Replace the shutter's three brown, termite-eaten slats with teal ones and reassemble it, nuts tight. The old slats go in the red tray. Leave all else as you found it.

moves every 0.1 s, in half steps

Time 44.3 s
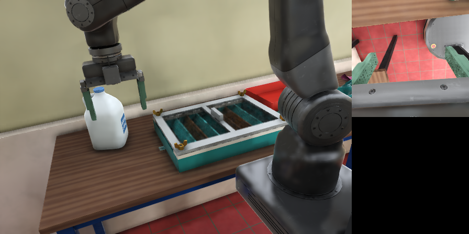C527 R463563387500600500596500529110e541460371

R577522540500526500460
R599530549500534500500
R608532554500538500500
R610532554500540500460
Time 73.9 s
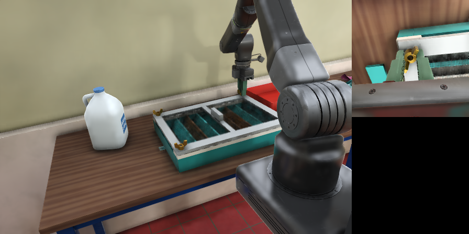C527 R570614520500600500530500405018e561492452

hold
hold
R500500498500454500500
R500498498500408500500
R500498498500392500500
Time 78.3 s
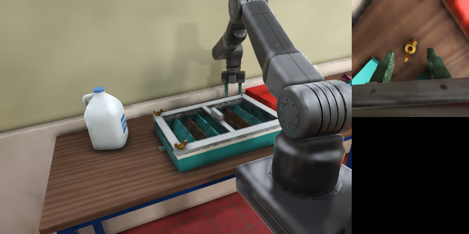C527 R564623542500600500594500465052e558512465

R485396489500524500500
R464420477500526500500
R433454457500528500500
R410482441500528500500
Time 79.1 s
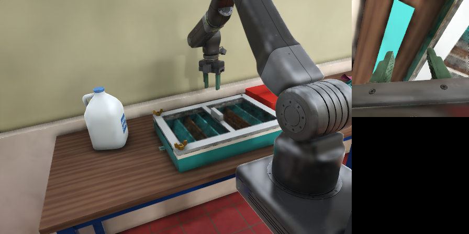C527 R533605522501600500573500431052e543493448

R393500434500528502500
R393500432500528500500
R393500432500526500500
R393500432500526502500
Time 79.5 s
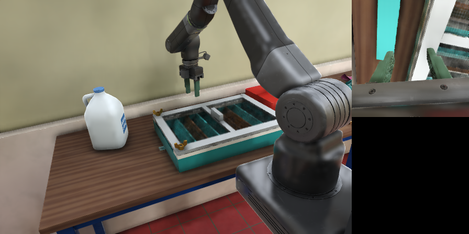C527 R509605508500600500557500418052e531489438

R393500434500528502500
R393500434500528500500
R397500434500526500500
R402500437500524502500
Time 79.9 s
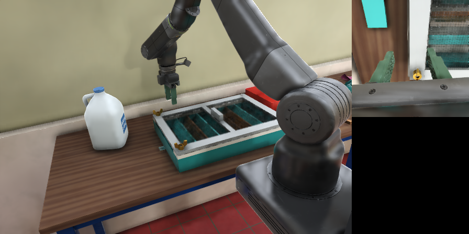C527 R485605493501600500539500408052e520489429

R423500450500520502500
R450500468500514500500
R477500484
hold
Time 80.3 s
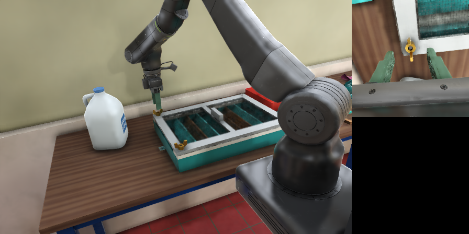C527 R473605486501600500529500404052e514490425

R500500500
hold
R502504500
R502520500500504500500
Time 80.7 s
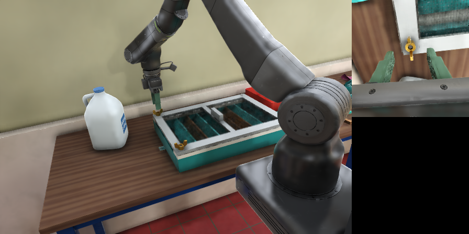C527 R472605486500600500529500404052e514490425

R500538500500506500500
R500544500
R502540500500502502500
R502524500
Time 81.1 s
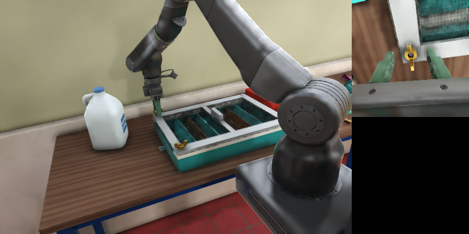C527 R472613486500600500526500403052e511494428

hold
R500500498
R502500498500500500460
R502500498500500500460
R502500500500500500460
hold
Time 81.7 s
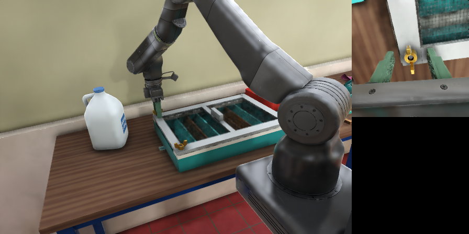C527 R472614486500600500526500403052e511495428

hold
R500500498500500500465
hold
hold
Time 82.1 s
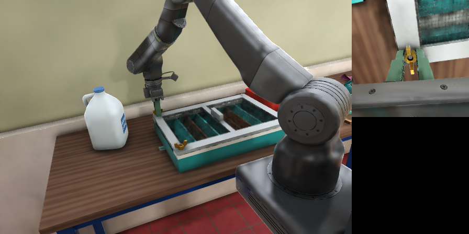C527 R473614486500600500526500403018e511495428

hold
hold
hold
hold
R500500500500454500500
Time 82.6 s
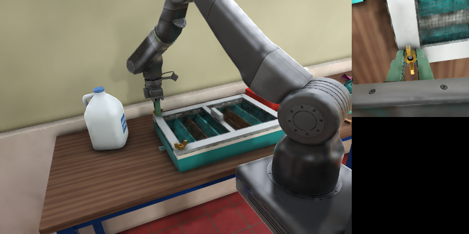C527 R473614486500600500530500405018e511495428

R500500500500406500500
R500500500500390500500
R500500500500390500500
R500500500500390500500
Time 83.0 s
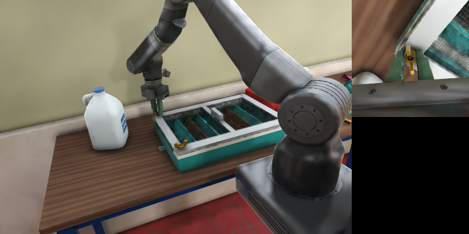C527 R473614486500600500590500457018e511495428

R500500500500396500534
R500500500500436502500
R500500500500478502500
R500500500500496500500
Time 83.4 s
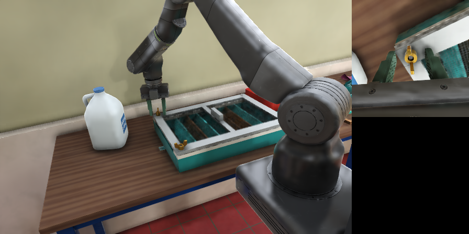C527 R472614486499600500600501495052e511494428

hold
hold
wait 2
R518498479500490500500
R533498460500480500500
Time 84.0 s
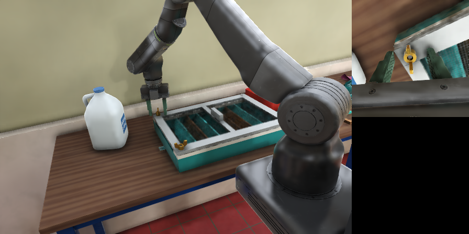C527 R474614484500600500600500498052e511493427

R540496469500478500500
R541498489500478500500
R541500509500476500500
R541500521500476500500
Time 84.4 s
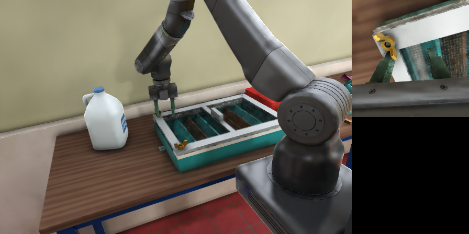C527 R482614481500600500599500515052e516489426

R525500538500478500500
R506500553500478500500
R486500555500478500500
R472500550502478500500
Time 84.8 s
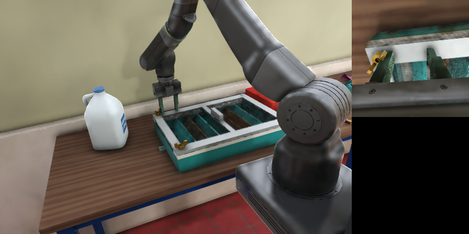C527 R484614491500600499595501532052e517493432

R462500529502476500500
R458500505500476500500
R459500487500478500500
R466500475502478500500
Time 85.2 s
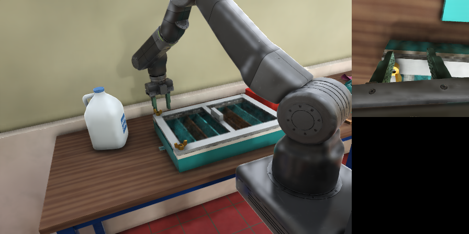C527 R476614494500600500587500549052e512497433

R485500465502478500500
R507498458500478500500
R527498460500478500500
R536500469500476502500
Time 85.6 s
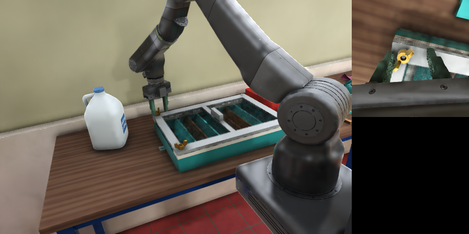C527 R476614486500600501578499563052e512493428

R539500493498476500500
R537500519498478500500
R528500534500478500500
R517500541500478500500
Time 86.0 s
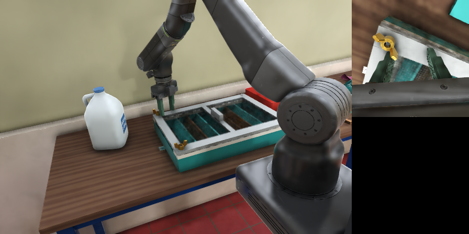C527 R483614489500600500565500576052e516492430

R493500544500478500500
R471500542502478500500
R453498533502476500500
R446498520500476500500
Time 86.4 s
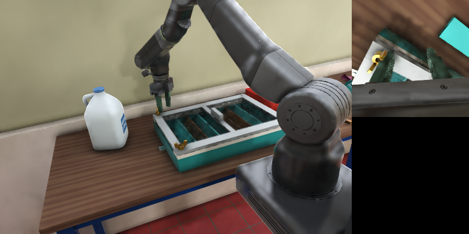C527 R478613497500600500551500586052e514497434

R452500496500478500500
R464500475502478500500
R477500462502478500500
R489500459500478502500
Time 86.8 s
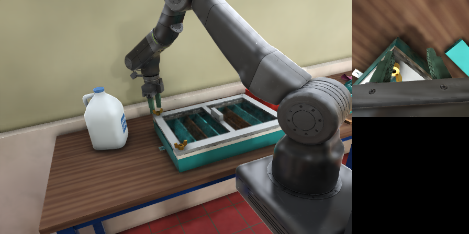C527 R469613494500600500535499594052e509499432

R513500463500478502500
R534498472500478500500
R545500487500478500500
R542500495500478500500
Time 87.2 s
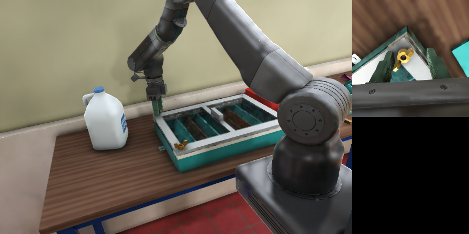C527 R474613488500600500518500598052e512494429

R509502489500486500500
R473502482
R471502486
hold
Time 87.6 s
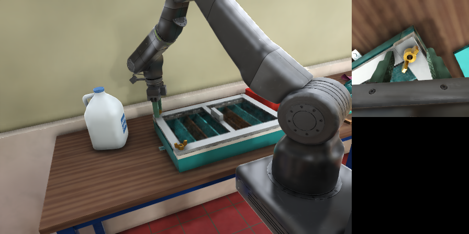C527 R473614486500600500512500599052e511494428

hold
R502500498500500500460
R500500498500500500460
R500500500500500500460
R502500500
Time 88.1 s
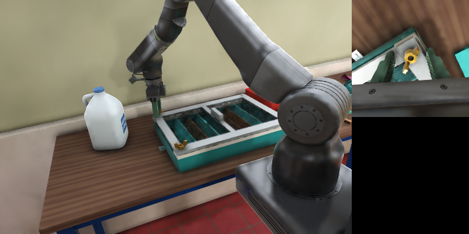C527 R472614486500600500512500599039e511494428

R502500500500500500461
hold
hold
hold
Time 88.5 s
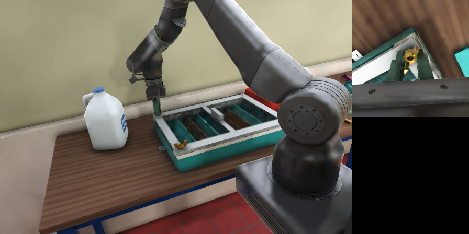C527 R473614486500600500512500599018e511494428

hold
hold
hold
R502498498500456500500
R502498498500412500500
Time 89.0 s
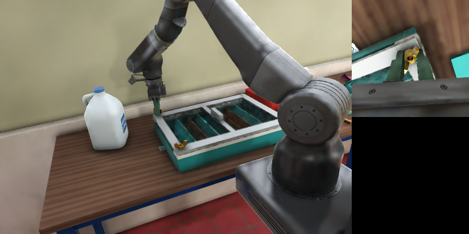C527 R473614486500600500489500599018e511494428

R502496498500398500500
R502496498500396500500
R502496498500396500500
R502494498500402500500
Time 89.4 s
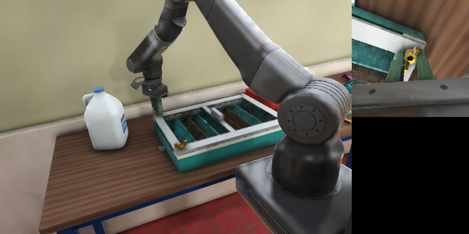C527 R473614486500600500422500563018e511494428

R502494500500438500500
R500496500
hold
hold
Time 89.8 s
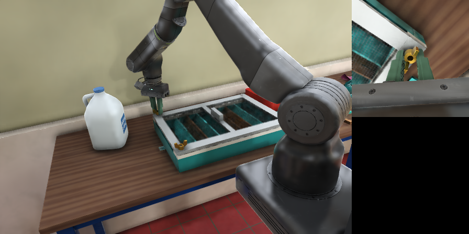C527 R472613486500600500412500548018e511494428

R502492498
R502484502500504500500
R499478516500526500500
R495478536500552500500
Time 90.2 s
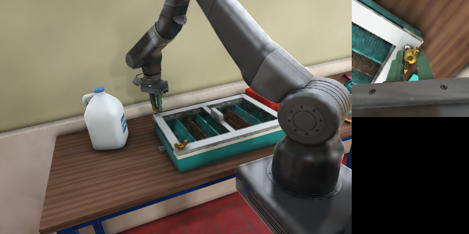C527 R472609488500600500420500560018e512493427

R491486566500576500500
R490498587500594500500
R490518583500600500500
R491538566500602500500
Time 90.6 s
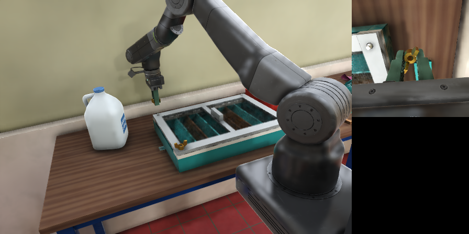C527 R470611506500600499478501597018e511502436

R495568538502602500500
R499592512502600500500
R500588500502586500500
R500568498500566500500
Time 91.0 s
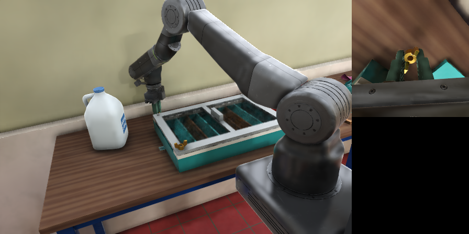C527 R469629509500600500545500589018e507515443

R500544498500538502500
R500528498
R502514498500502500500
hold
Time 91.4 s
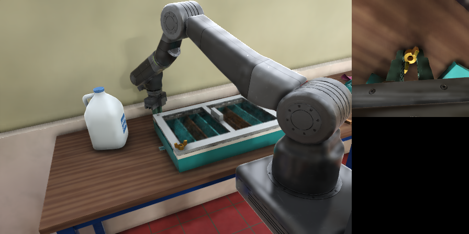C527 R469634509500600500555500584018e505519445

hold
R502500498500500500534
hold
hold
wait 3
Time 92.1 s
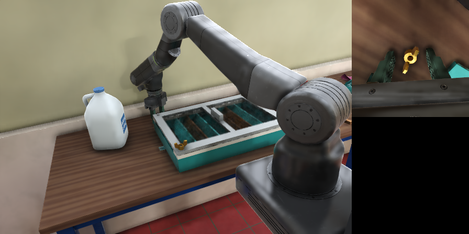C527 R469634509500600500555500584052e505519445

hold
hold
R500474500
R500442500500504500500
R502408498500528500500
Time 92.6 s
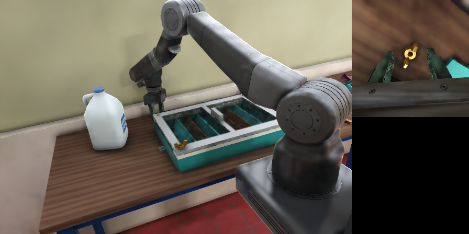C527 R469628509500600500556500583052e506516443

R502392494500554500500
R507398480500566500500
R513420459500570500500
R522454425500572500500
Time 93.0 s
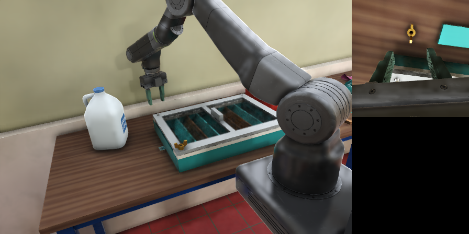C527 R471607505500600500587500549052e512501436

R532482396500572500500
R537496380500572500500
R537498376500574500500
R537500376498574500500
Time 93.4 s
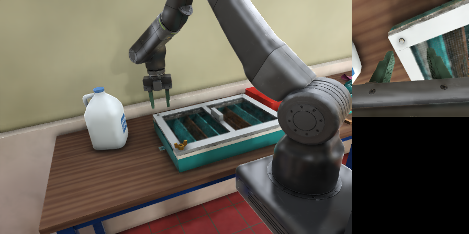C527 R478605480500600501600500496052e517485421

R537502378498574500500
R537502378498574500500
R537500376500574500500
R537500376500574500500
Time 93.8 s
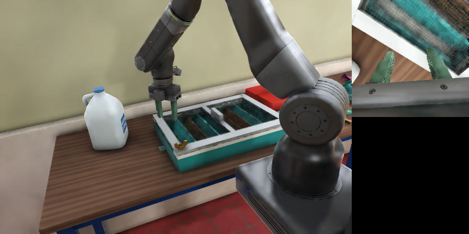C527 R486605453500600501582501443052e522474407

R537500378498572500500
R537500382498572500500
R534500388498568500500
R526502414498552500500
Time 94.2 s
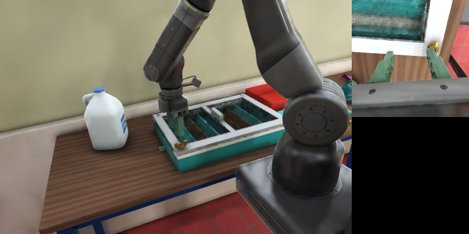C527 R493605427500600500542500409052e528467392

R518502443500536500500
R508500473500518500500
R503500492498506500500
hold
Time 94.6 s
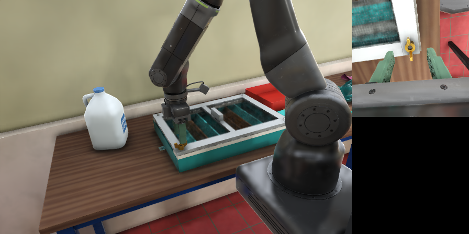C527 R496605419500600500526500403052e529466388

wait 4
R500502500
hold
hold
hold
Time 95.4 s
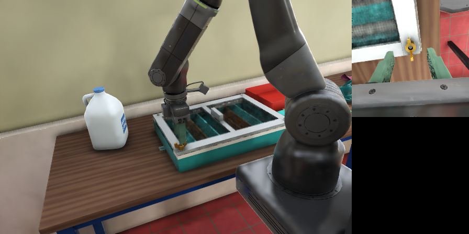C527 R496605419500600500526500403052e529466388

R502520500
R500540500
R500546500
R500540500
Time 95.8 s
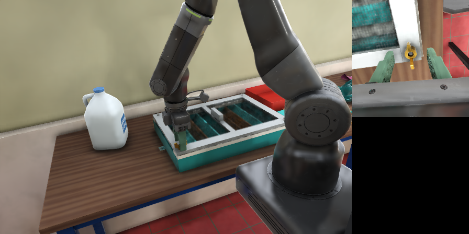C527 R496613419500600500526500403052e523469391

R502524500
hold
hold
R500502500500498500460
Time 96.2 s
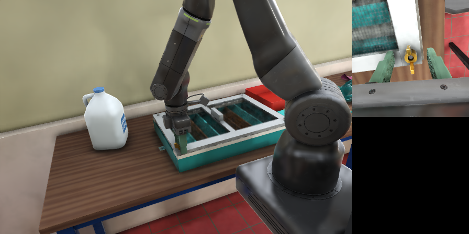C527 R496614420500600500526500404052e520471392

R500502498500498500460
R500500498500500500460
R502500500
hold
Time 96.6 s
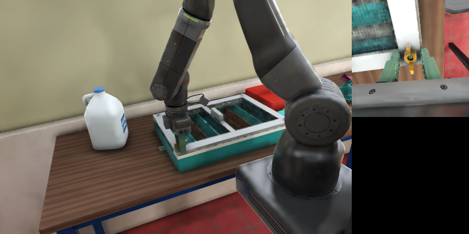C527 R496615419500600500527500404022e520471392

R502500500500500502467
R500500500
hold
hold
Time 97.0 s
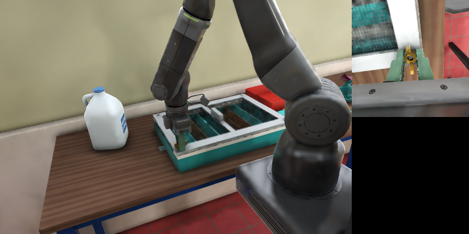C527 R496615419500600500527500404018e520471392

hold
hold
hold
R500500500502454500500
R500500500502408500500
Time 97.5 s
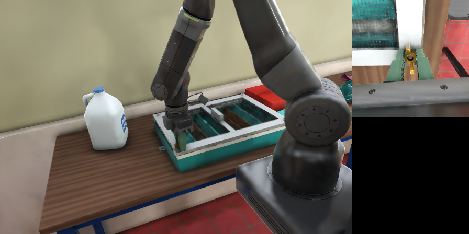C527 R496615419500600500549500413018e520471392

R500500500500390500500
R500500500500390500500
R500500500502390500500
R500500500502398500534
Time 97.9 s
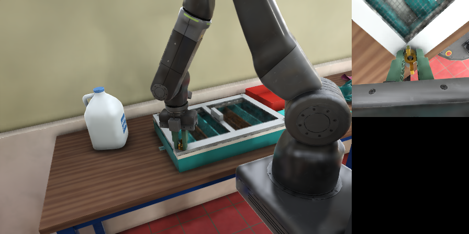C527 R496614419500600500597500477018e520471392

R500500500500436500500
R500500500500478500500
hold
hold
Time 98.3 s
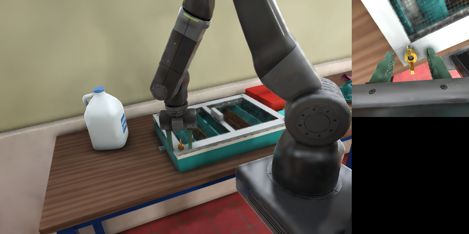C527 R495614419500600500600500495052e520471392

hold
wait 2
R515500481500490500500
R533498464500480500500
R540498471500476500500
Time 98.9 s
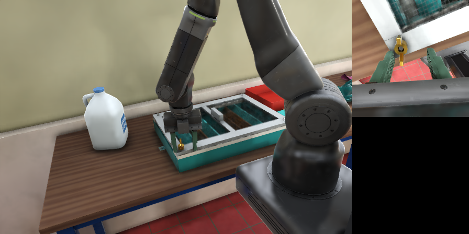C527 R500614415500600500600500505052e522470390

R541500491500476500500
R541500509500478500500
R540500523500478500500
R525500540500476500500
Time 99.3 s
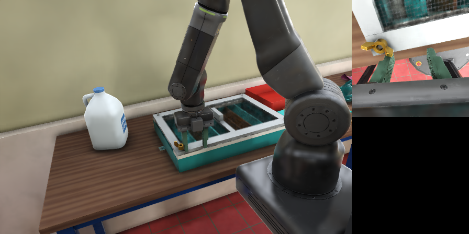C527 R508614418500600500597500523052e525468391

R504500552500476500500
R486502555500478500500
R472502550500478500500
R462500531502478500500
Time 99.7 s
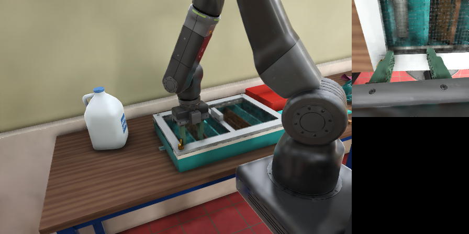C527 R504614429499600499592501539052e525470398

R455500507502478500500
R459500487502478500500
R466500475500478500500
R487500465500478500500
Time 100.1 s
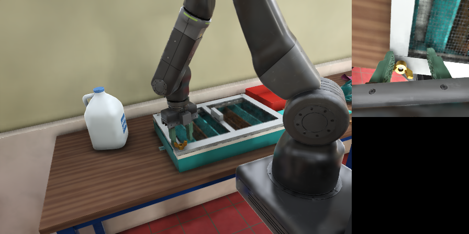C527 R496614425500600500584500555052e521471396

R509500461500476500500
R529500462500476500500
R536500473500478500500
R538500495500478500500
